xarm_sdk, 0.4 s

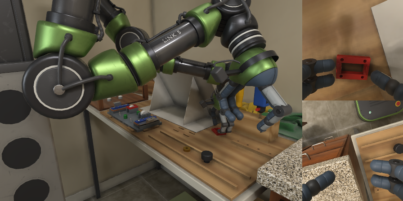R 266 -346 193, 2 0 -100, 19 98 0, 47, tips 0 -32 129, 12 31 130, -12 32 130. L 518 -92 25, 2 5 -100, 46 89 5, 47, tips 0 33 129, 12 -31 131, -12 -31 131. Base. Camera -107 -554 366, 54 80 -28, 82 -57 -5
right.set_servo_cartesian([266.3, -346.1, 192.6, 179.9, 1.2, 169.1])
right.set_gripper_position(314)
right.move_thumb(0.0, -32.2, 129.3)
right.move_index(11.5, 31.3, 130.4)
right.move_middle(-11.5, 31.6, 130.4)
left.set_servo_cartesian([517.8, -92.0, 25.0, 177.0, -0.1, 152.9])
left.set_gripper_position(316)
left.move_thumb(0.0, 32.8, 129.3)
left.move_index(11.5, -31.3, 130.7)
left.move_middle(-11.5, -31.3, 130.7)
base.move(0.0, 0.0, 0.0)

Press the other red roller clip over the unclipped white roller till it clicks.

right.set_servo_cartesian([266.2, -346.0, 192.7, 179.9, 1.2, 169.1])
right.move_thumb(0.0, -31.8, 129.0)
right.move_index(11.5, 30.8, 129.8)
right.move_middle(-11.5, 31.7, 130.4)
left.set_servo_cartesian([517.9, -91.4, 16.8, 177.0, 0.0, 152.9])
left.set_gripper_position(315)
left.move_thumb(0.0, 32.5, 128.9)
left.move_index(11.5, -31.7, 130.1)
left.move_middle(-11.5, -31.7, 130.2)
base.move(0.0, -0.1, 0.0)
